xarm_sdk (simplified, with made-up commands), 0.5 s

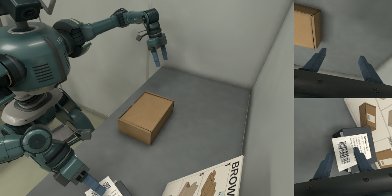R 480 -297 86, 64 5 -77, 72 -40 57, 50. L 483 318 201, 34 -5 -94, 16 99 0, 78. Base. Camera 687 -493 596, -26 75 -60, 94 34 3
right.set_servo_cartesian([480.3, -297.2, 85.7, 143.7, -16.9, 72.9])
right.set_gripper_position(385)
left.set_servo_cartesian([483.5, 317.9, 201.2, -179.9, 19.9, 171.0])
left.set_gripper_position(599)
base.move(0.0, 0.0, 0.0)

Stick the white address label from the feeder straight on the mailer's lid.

right.set_servo_cartesian([493.6, -304.7, 103.4, 143.7, -16.9, 72.4])
left.set_servo_cartesian([483.5, 318.0, 201.0, -179.9, 19.9, 171.0])
